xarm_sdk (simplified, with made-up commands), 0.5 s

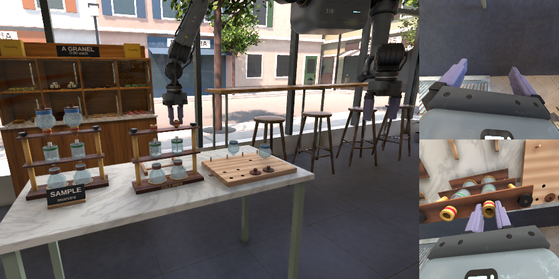R 66 -746 995, 0 0 -100, -24 97 0, 28. L 389 -50 1032, 0 0 -100, 0 100 0, 94. Base. Camera 1110 -818 1181, -95 20 -25, 21 98 -2
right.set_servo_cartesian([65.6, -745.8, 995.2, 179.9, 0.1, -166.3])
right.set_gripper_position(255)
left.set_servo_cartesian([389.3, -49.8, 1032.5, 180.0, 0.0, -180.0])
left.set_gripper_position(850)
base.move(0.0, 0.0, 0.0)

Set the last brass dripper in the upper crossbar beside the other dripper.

right.set_servo_cartesian([65.9, -745.6, 985.5, 179.9, 0.1, -166.2])
right.set_gripper_position(382)
base.move(0.1, 0.0, 0.0)
